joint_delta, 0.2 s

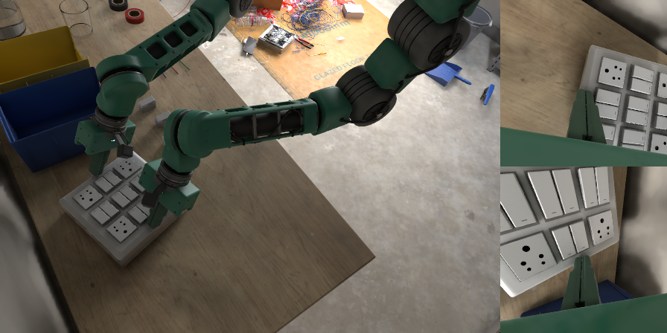R joints -24 8 18 68 154 76 -102, 574 1 58, 47 13 -87, 84 24 49, 0. L joints -12 -11 22 85 142 84 6, 522 179 58, 47 13 -87, 27 -96 0, 0. Torso joints 472. Camera 611 506 783, -41 -40 -82, -82 56 13

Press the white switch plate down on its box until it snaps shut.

R500495522519485546480540 L502495522519486546471543
